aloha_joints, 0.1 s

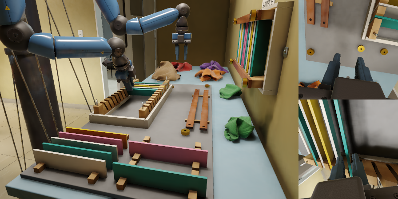R joints -41 -6 92 26 -66 35, 317 114 87, 0 54 -84, 0 -84 -54, 18. L joints 15 18 88 0 -107 -105, 527 339 193, 0 0 -100, -100 0 0, 32. Torso joints 831. Base. Camera 667 -728 328, -28 90 -32, 96 28 -3
[0.268, 0.319, 1.541, -0.001, -1.861, -1.839, 0.34, -0.724, -0.099, 1.612, 0.458, -1.153, 0.610, 0.19, 0.831, 0.000, 0.000, 0.000]

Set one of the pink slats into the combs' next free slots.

[0.268, 0.318, 1.542, -0.001, -1.861, -1.839, 0.34, -0.648, -0.166, 1.791, 0.455, -1.290, 0.592, 0.19, 0.831, 0.000, 0.000, 0.000]
